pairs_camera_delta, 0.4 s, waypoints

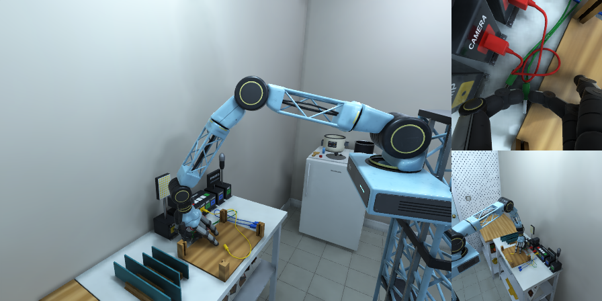R -147 392 1116, 13 85 52, 98 -2 -21, 6, tips 0 -17 158, 30 99 174, 0 12 160, -30 113 166. Camera 710, 1 -96 -28

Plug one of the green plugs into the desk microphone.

position x=+31 y=-4 z=-31 rotation rx=-4.4 ry=-7.7 rz=-1.1 grip=-6 thumb thumb_x=+0 thumb_y=+12 thumb_z=-7 index index_x=+0 index_y=-5 index_z=+2 middle middle_x=+0 middle_y=-17 middle_z=-11 ring ring_x=+0 ring_y=-13 ring_z=+8
